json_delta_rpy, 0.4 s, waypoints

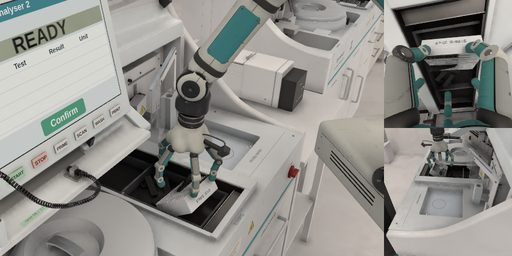R 330 446 102, 4 5 -100, 29 95 6, 115, tips 0 -65 146, 65 -24 146, 38 53 146, -39 53 147, -62 -20 146. Camera -553 695 792, 82 -24 -52, -26 -96 4

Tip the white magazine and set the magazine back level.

{"arm": {"position": {"x": -8.3, "y": -3.5, "z": -12.3}, "rotation": {"roll": -0.3, "pitch": -0.5, "yaw": 3.5}, "thumb": {"thumb_x": 0.0, "thumb_y": -0.2, "thumb_z": 0.0}, "index": {"index_x": -5.0, "index_y": 8.0, "index_z": 1.0}, "middle": {"middle_x": 0.1, "middle_y": 0.6, "middle_z": 0.0}, "ring": {"ring_x": -0.5, "ring_y": -0.4, "ring_z": -0.7}, "little": {"little_x": -0.5, "little_y": 0.0, "little_z": 0.0}}}
